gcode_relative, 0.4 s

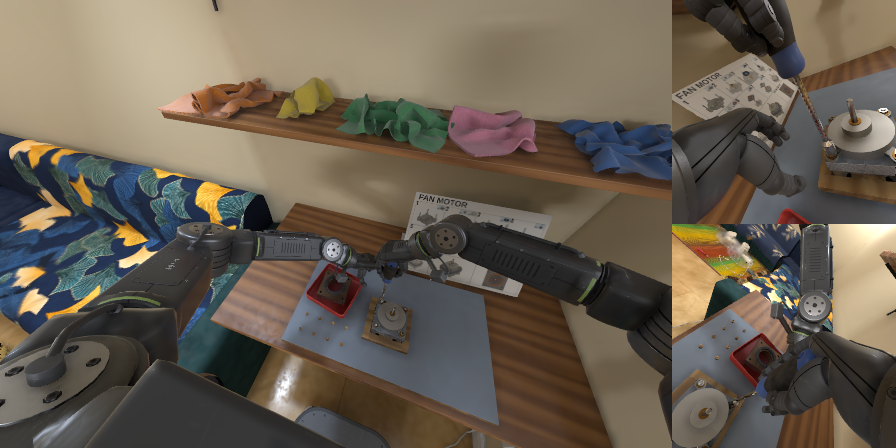R 479 4 247, 0 0 -100, 4 100 0, 21, tips 13 19 104, 21 53 105, 5 53 105, -8 36 47, -18 35 43. L 516 37 127, -8 -32 -94, -58 78 -22, 49, tips 13 -8 104, 20 -70 106, 5 -70 105, -8 -34 55, -18 -33 50. Base. Camera 131 27 753, 66 23 -71, 33 -94 0

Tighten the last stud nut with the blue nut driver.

T1 G91 G1 X1.8 Y-0.3 Z1.3 A0.2 B0.0 C-22.1 S6.7
T2 G91 G1 X0.0 Y0.0 Z0.0 A0.0 B0.0 C0.0 S49.6
